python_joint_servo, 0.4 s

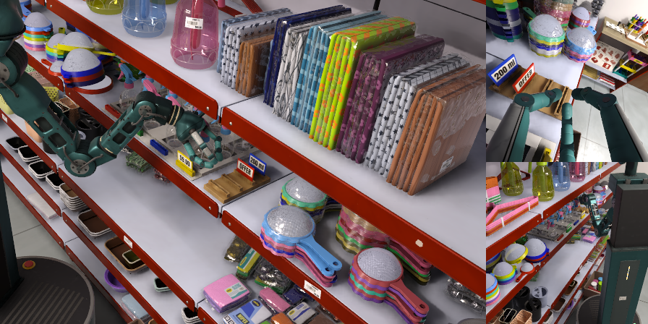R joints -19 27 117 -1 -72 121, 642 102 463, 77 -34 -55, -50 -85 -17, 19, tips 0 -18 152, 15 9 153, -15 9 152. Torso joints 588. Base. Camera 939 -1126 1315, -14 82 -56, 96 25 12
arm.servo_j([-0.332, 0.471, 2.036, -0.024, -1.252, 2.115])
arm.gripper.move(0.019)
arm.move_thumb(0.000, -0.018, 0.152)
arm.move_index(0.015, 0.009, 0.153)
arm.move_middle(-0.015, 0.009, 0.152)
torso.move(0.588)
base.move(0.000, 0.000, 0.000)

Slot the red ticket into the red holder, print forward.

arm.servo_j([-0.291, 0.677, 1.675, 0.005, -1.099, 2.163])
arm.move_index(0.016, 0.009, 0.153)
arm.move_middle(-0.015, 0.009, 0.153)
